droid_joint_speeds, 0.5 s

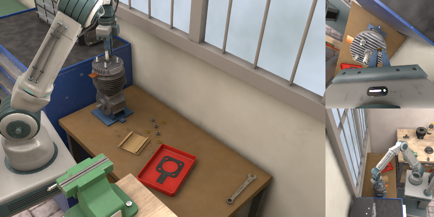R joints 20 33 68 101 -32 68 -76, 473 237 283, 0 1 -100, 73 69 1, 12. Torso joints 502. Base. Camera -38 -881 943, 45 65 -61, 83 -56 2

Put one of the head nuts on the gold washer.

[-0.30, -0.24, -0.52, 0.00, 0.36, -0.14, 1.74, 1.00, -0.001, 0.000, 0.000, 0.000]
